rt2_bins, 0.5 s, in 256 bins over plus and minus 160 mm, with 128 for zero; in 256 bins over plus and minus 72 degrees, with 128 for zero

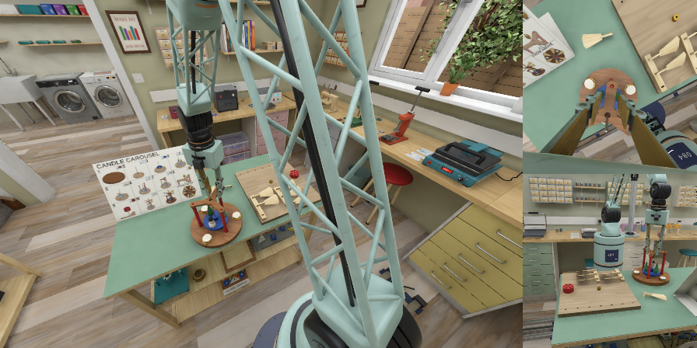R 631 136 200, 0 0 -100, -62 -79 0, 42. Base. Camera 57 174 758, 69 -32 -65, -42 -91 0

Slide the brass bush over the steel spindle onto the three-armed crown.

0 157 94 162 128 128 128 194 128 128 128
